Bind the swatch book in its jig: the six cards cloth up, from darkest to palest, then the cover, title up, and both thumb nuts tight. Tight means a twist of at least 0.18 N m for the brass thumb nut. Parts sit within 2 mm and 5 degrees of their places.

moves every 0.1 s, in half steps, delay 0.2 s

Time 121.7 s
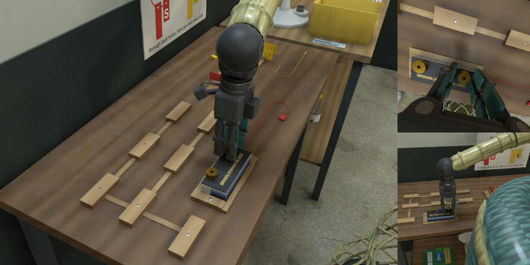C537 R517627407500600500532500595036e569532509

R500500500500444500500
R500500500500482500500
hold
hold
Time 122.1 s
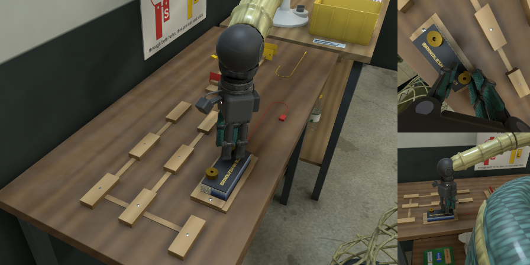C537 R517627407499600500480500598036e568534510

R500498500500500500473
hold
hold
hold
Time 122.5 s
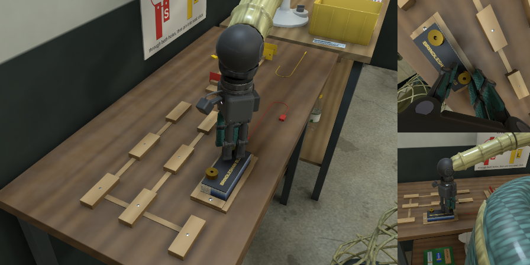C537 R517627407499600500479500598028e568533510

R499500499500510500500e499506501
R499500499500548500500e500498500
R500500500500586500500e501486496
R500500500500600500500
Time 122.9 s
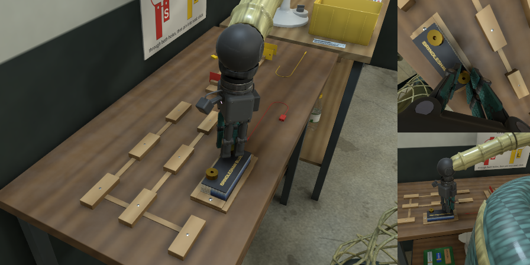C537 R517627407500600500487500599023e568534510

R500500500500602500500e502476490
R500500500500602500500e502482493
R500500500500604500500
R500502500501602501500e502472487
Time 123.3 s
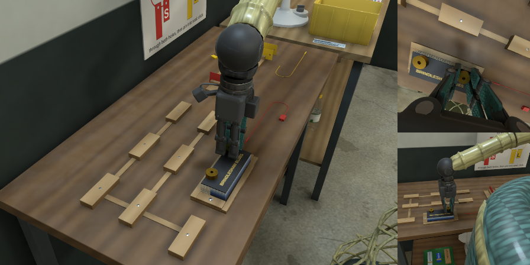C537 R517627407500600500558500581023e569529508

R500502500501602501500
R500502500500602500500e502474487
R500502500500602500500e502476487
R500502500500602500500e502472484
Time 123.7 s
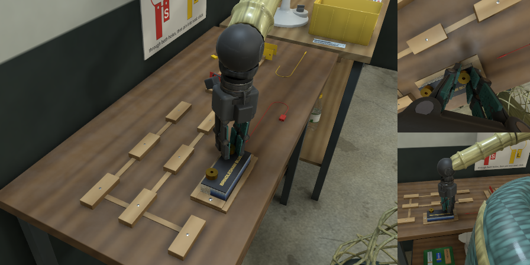C537 R517627407499600500599501517023e569522505

R500502500500602500500e502468482
R500502500500604500500e502468479
R500502500500602500500e502468476
R500502500500602500500e502466476
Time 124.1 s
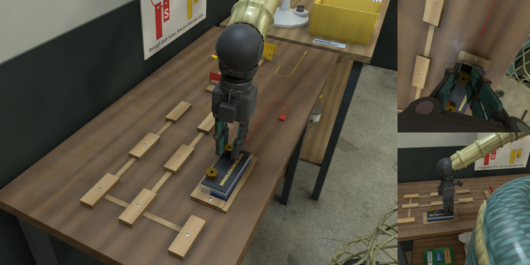C537 R517627407499600500582501442023e570515501

R500502500500602500500e502464473
R500502500500604500500e503460469
R500502500500606500500e505458465
R500502500500606500500e505458462
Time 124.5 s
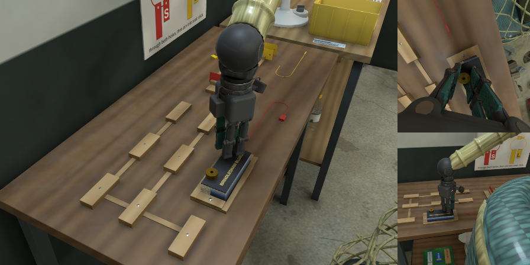C537 R517627407499600500517500401023e571507495

R500502500500606500500e505456459
R500502500500608500500e505454453
R500502500501610499500e507452446
R500502500501612499500e508450442
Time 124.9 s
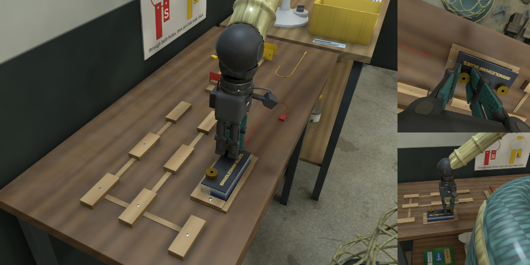C537 R517627407499600500449499414023e571500489

R501502501501614501500e510446432
R501502501503616500500e510446424
R500502500501618499500
R500502500501590501500e510460432
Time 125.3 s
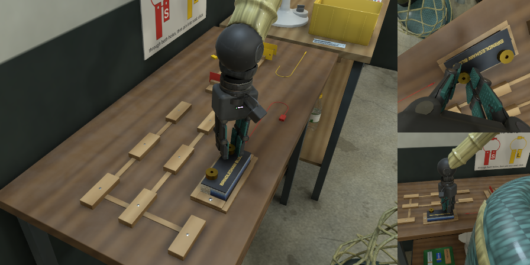C537 R517627407499600499402499482023e573489477

R500502500503542500500
R500502500501510499500
hold
hold
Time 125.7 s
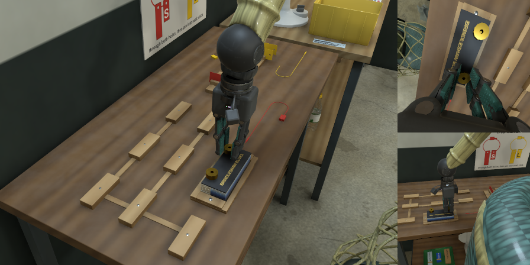C537 R517627407499600500411499545023e575481464

R499502501500500500513
hold
hold
hold
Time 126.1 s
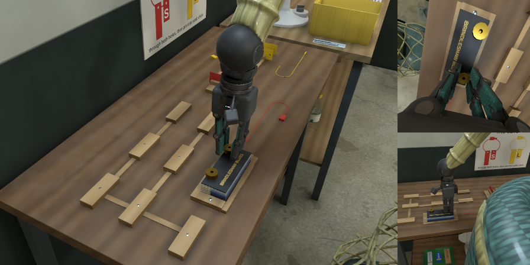C537 R517627407499600500411500546033e575481464

R501498499500472500500
R501500499500424500500e493528548
R500500500500392500500e489546572
R500500500500382500500e489554578
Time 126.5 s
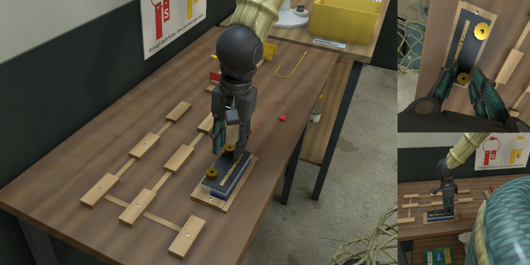C537 R517627407499600500405499531036e574484469

R500500500500384500500e487556570
R501502499500386500500e489554563
R500502500500390500500e490552554
R500500500500390500500
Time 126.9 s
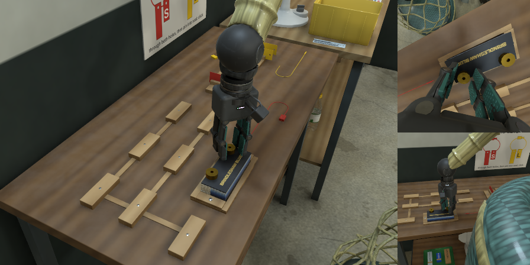C537 R517627407499600500416500446036e572496484

R500500497500392500500e494548542
R500500497500394500500
R500502500500394500500e494548537
R500500500500396500500
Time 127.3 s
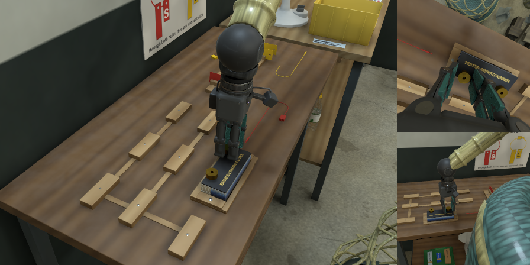C537 R517627407499600500483500401036e571506494

R501500499500398500500e495540527
R500500500500398500500
R500500500500400500500e495536521
R500500500500398500500e495538521
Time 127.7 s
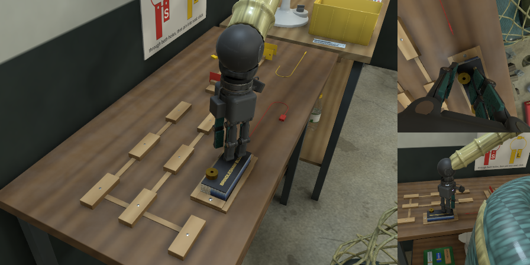C537 R517627407499600500559500419036e570515500

R501500499500396500500e497534517
R500500497500398500500e497530514
R500500500500398500500e497530514
R500500500500400500500e498530516
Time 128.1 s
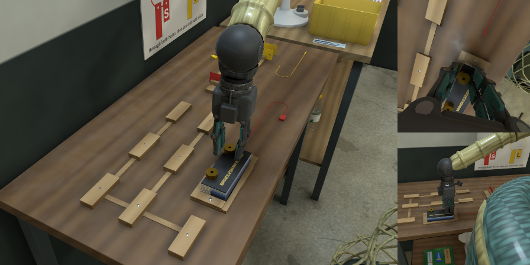C537 R517627407499600500599501484036e569522505

R500500500500398500500
R501500499500398500500e497526508
R500500497500398500500
R500502500500398500500e497526508
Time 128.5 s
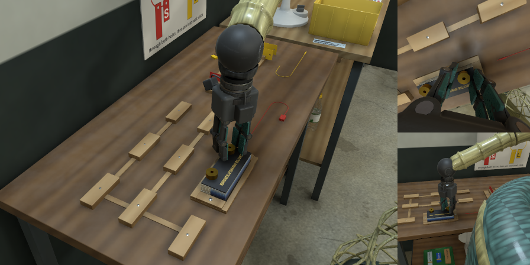C537 R517627407500600500582500558036e569528507

R500500500500398500500e498528513
R500500500500398500500
R500500500500404500500e500518508
R501500499500436500500
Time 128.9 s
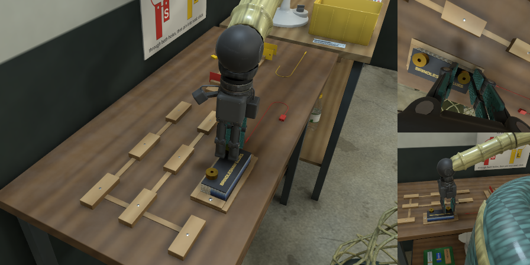C537 R517627407500600500518500598036e568533509

R500500500500478500500
hold
hold
R500500500500500500473
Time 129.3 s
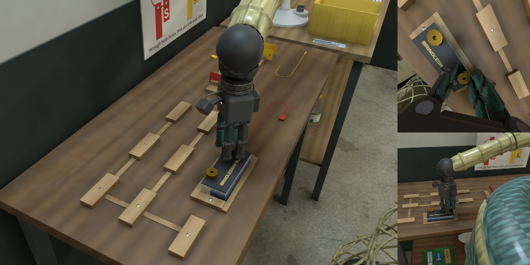C537 R517627407499600500479499598036e568535510

R500500500
hold
hold
hold
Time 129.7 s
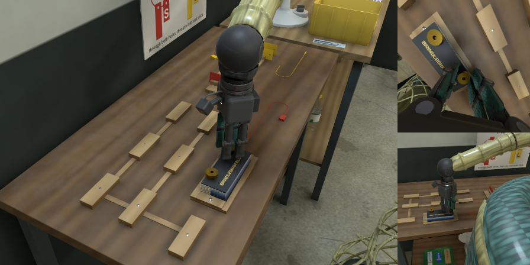C537 R517627407499600500479499598022e568535510

hold
R499500499500520500500
R499500499500560500500e500492497
R500500500500590500500e501486496
R500500500500598500500e502480493
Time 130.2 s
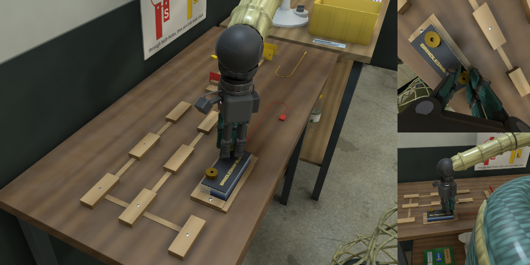C537 R517627407500600500500500600022e568534509

R501500499500600500500e502476490
R501500499500602500500e502478490
R501500499500602500500e502478490
R500500500500600500500e502476490
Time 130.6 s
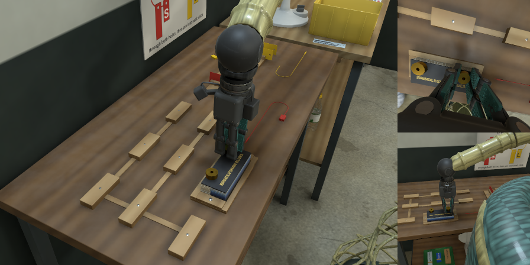C537 R517627407500600500569500572022e569529508

R500500500501600501500e502474487
R500500500501602501500
R500498500500600500500e502472484
R500498500500600500500e502474487
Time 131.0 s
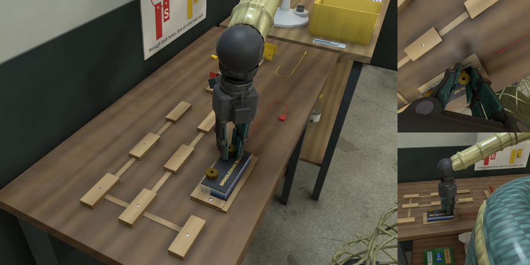C537 R517627407499600500599501513022e569525506

R500500500500604500500e502468482
R500498500500604500500e502466479
R500498500500604500500e503466477
R500498500500604500500e505464476
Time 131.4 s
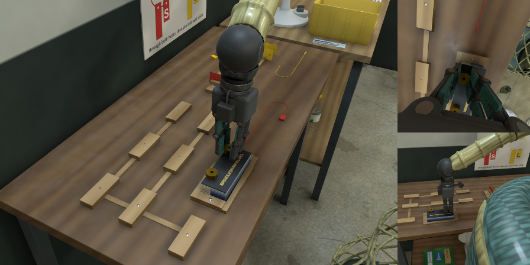C537 R517627407499600500579501439022e569518502

R500498500500606500500e503462472
R500498500500606500500e503460472
R500498500500606500500e505458468
R500500500500606500500e506456463
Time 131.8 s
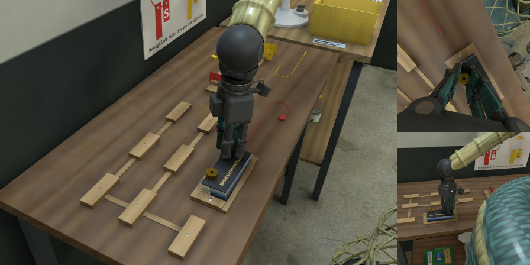C537 R517627407499600500512500401022e570510497

R500500500500606500500e505456459
R499498501501610499500e507452455
R499498501501612499500e508450448
R499498501501612501500e510448444
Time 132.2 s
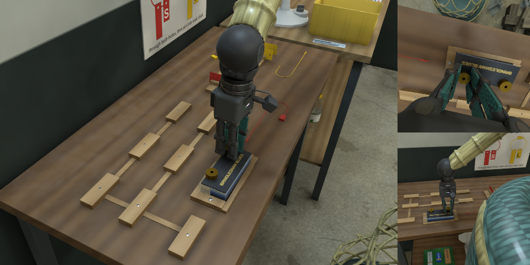C537 R517627407499600500436499423022e571501489

R499498501501608501500
R500498500501570501500e506466458
R500498500500526500500
R499500501500506500500
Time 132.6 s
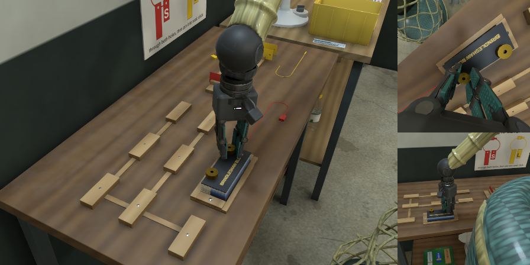C537 R517627407499600500400499490022e573490477

hold
hold
R500498500500528500500
R500500500500552500500
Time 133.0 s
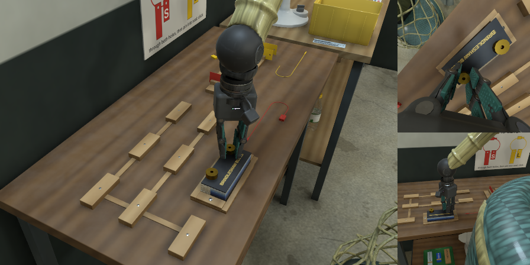C537 R517627407499600500400499496021e573489476

R500500500501540501500
R500498500501516501500
hold
hold
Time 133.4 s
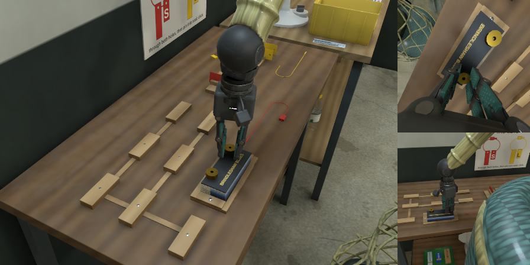C537 R517627407499600500402499520022e574485470

R499498501500502500538
Re499504504
hold
hold
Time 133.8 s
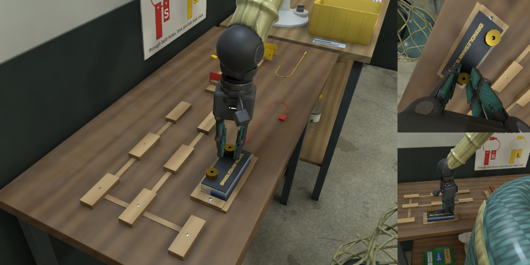C537 R517627407499600500402499521041e574485471

hold
hold
R500492500
R501474499
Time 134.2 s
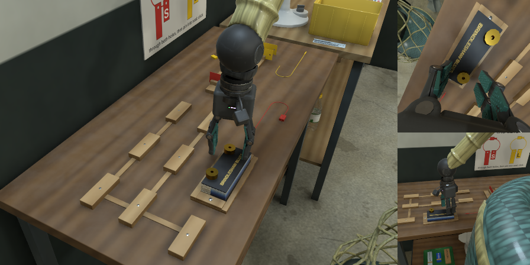C537 R517627407499600500402499521060e574485471

R501452499e522482515
R500436500e531476520
R499430501e535474519
R500432500e532476516
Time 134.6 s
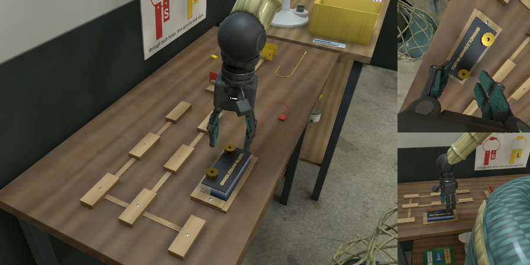C537 R517617407499600500402499521060e579481473

R499440499e527480513
R499456499e520486509
R500476500e511494506
R500488500
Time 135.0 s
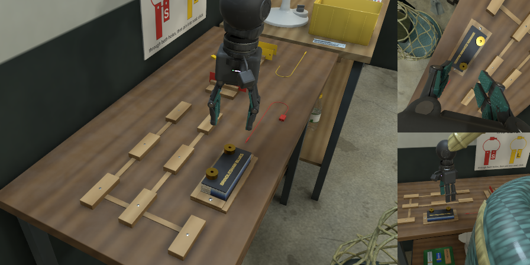C537 R517605407499600500402499521060e585476476

hold
hold
hold
hold
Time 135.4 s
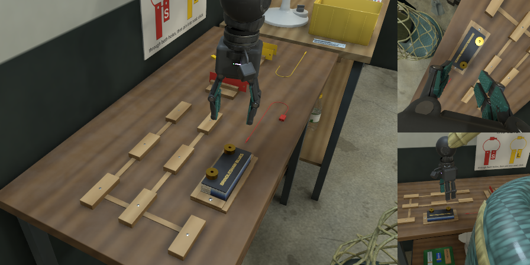C537 R517603407499600500402499521060e586476477

hold
hold
hold
hold
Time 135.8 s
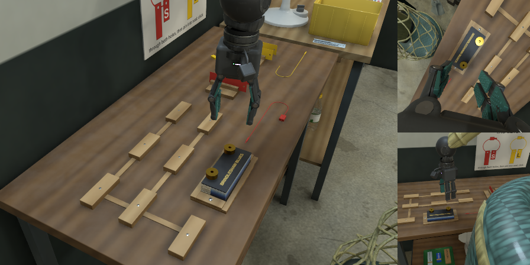C537 R517603407499600500402499521060e586476477

hold
hold
hold
hold
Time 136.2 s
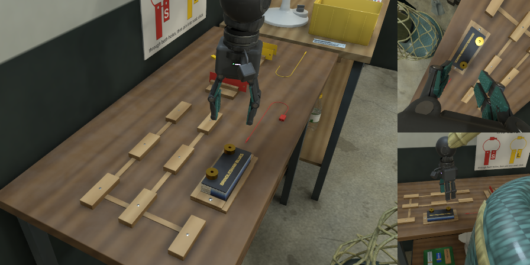C537 R517603407499600500402499521060e586476477

done
